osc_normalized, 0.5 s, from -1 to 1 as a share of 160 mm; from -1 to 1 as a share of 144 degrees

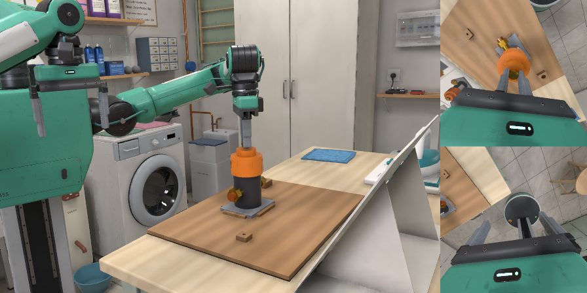R 420 61 292, 0 0 -100, 0 -100 0, 110. L 432 476 196, 0 0 -100, -89 45 0, 21. Camera 1206 -100 413, -82 52 -23, 55 84 -5

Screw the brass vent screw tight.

[0.000, 0.000, 0.000, 0.000, 0.000, 0.000, -1.00, 0.000, 0.000, -0.002, -0.002, 0.002, -0.318, 0.83]
